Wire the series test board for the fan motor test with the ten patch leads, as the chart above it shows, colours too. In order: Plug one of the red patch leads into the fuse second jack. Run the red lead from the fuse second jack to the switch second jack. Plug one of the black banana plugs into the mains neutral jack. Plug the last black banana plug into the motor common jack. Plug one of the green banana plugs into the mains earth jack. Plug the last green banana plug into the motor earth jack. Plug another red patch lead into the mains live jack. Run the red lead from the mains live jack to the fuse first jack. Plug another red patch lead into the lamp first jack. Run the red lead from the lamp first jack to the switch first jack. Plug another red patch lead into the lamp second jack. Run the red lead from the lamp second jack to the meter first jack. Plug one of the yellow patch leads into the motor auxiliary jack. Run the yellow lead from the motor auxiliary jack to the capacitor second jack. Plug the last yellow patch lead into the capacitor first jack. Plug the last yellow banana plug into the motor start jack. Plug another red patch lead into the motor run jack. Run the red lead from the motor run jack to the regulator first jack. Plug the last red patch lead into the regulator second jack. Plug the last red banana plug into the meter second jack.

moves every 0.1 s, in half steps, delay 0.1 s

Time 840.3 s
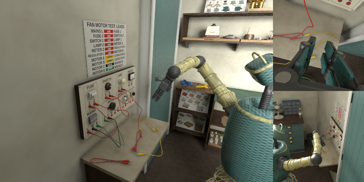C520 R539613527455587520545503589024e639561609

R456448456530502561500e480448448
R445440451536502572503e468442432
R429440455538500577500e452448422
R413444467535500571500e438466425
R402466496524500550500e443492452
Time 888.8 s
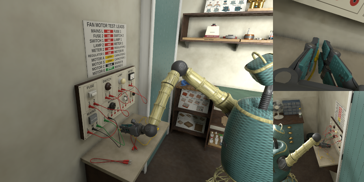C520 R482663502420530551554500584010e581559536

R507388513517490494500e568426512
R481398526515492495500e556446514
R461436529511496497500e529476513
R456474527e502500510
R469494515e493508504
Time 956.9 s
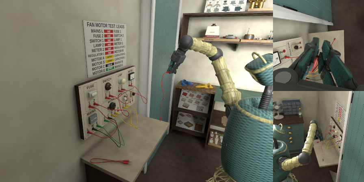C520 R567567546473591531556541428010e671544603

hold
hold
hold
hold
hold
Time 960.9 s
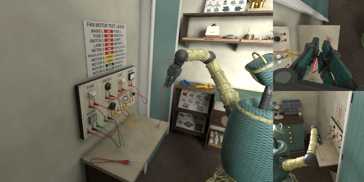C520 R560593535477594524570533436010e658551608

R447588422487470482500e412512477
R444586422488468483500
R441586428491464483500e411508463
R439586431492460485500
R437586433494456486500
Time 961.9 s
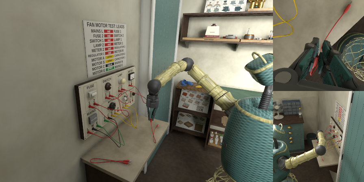C520 R527643500498600504600502501010e607563588

R438602505500482497500e444556486
R451584517500492500500e465544497
R467560518e479532502
R483528512
R493508504
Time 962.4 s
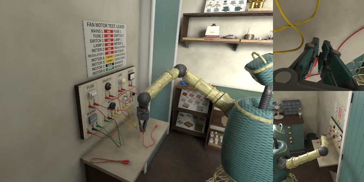C520 R515664502500600503599500512010e594576585

hold
hold
R503526500
R504550501
R501552501e489524503
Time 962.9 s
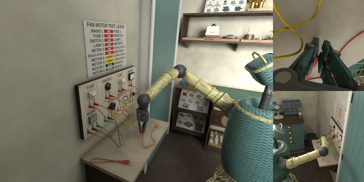C520 R514669502499600504599500512010e593577585

R501536499500500500510
R501518499500500500506
hold
hold
R500498500504500501500e497500497
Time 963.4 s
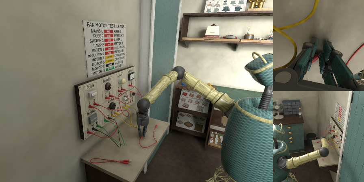C520 R514675502499600504599500512016e591581585

R500496492528500505500e476478453
R502492480557500507500e456446390
R503490473570500511500e449432350
R503490473570500511500e451440339
R504492476568502509503e453460337
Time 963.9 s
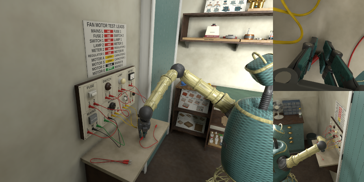C520 R515674498494590543599501513016e584572566

R502498474568502509500e453488343
R502502472568500509500e457504341
R502502474568500509500e463512338
R504504476564500508500e470522348
R504506479553500505500e478528380
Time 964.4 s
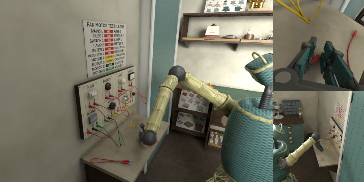C520 R515673493489547588599501512020e572568524

R504508487528500502500e488520431
R503508494508500500500e495510476
hold
hold
hold
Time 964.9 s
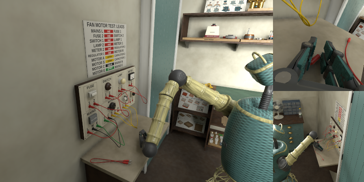C520 R516673491488529595599502512020e570571507

hold
R503490497497498497506e514478485
R501474496498502496511e526458467
R497476492500514497500e518474449
R491492486499526499500e504500446
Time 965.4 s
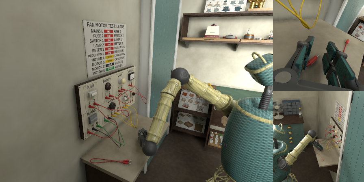C520 R516669490490529595599501510031e572567503

R488502486500528500503e495518462
R491502489500522500500
R497500494499512501500
hold
hold
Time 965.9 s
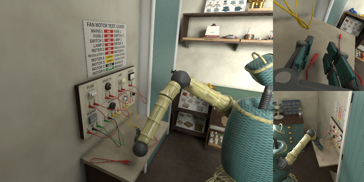C520 R514669488508530595600501492034e572570495

hold
R497518509500500500497
R495532514
R495528511
R499514504500498500469
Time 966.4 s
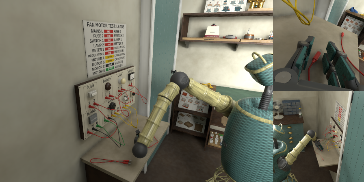C520 R513674490508530595600501491031e571572495

hold
R499504501500500500500
hold
R500500500
R510476495499498501500e509480508
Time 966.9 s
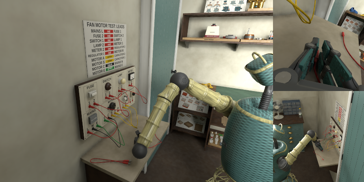C520 R513674490508530595600500492010e570573495

R518446492499494501500e526452511
R531414496497474509500e556408517
R538402503496450516500e584374530
R539402512492430523500e603362553
R530414517488422524500e611372577
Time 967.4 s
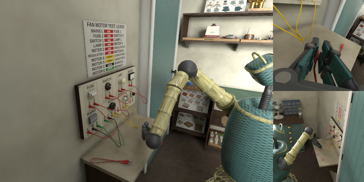C520 R520655490479531593598509519010e582554499

R514430526485422524500e605398602
R495438534482426527500e596424626
R470450546480434527500e574458646
R438464560477442528500e550494663
R413480566481456520500e521522647
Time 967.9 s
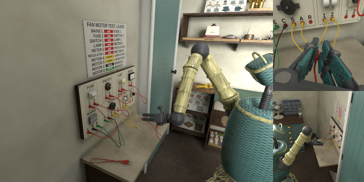C520 R520639497423529557564535569010e608530528

R400492562489472512500e500536610
R394498557495484506500e485538571
R391500554497492503500e476538546
R404500550e475532529
R428502542e481526518
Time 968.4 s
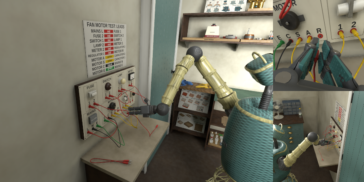C520 R492636514409525532541549577010e608537554

R457500525e486516509
R481500512
hold
hold
hold
